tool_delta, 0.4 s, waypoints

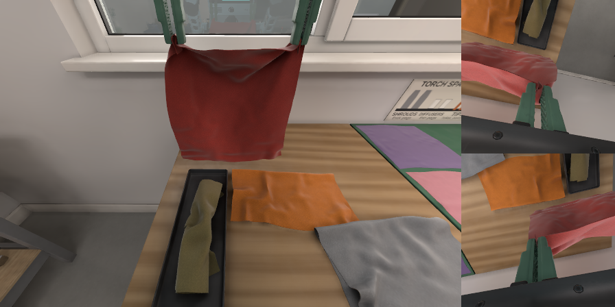R 115 31 327, -1 100 1, -100 -1 1, 2. L -93 30 331, -1 100 -1, -100 -1 0, 9. Base. Head 0 42. Camera 1148, 0 67 74, 100 0 0

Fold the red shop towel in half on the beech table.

R500500500500500500498 L500500500500500500495 B500500500
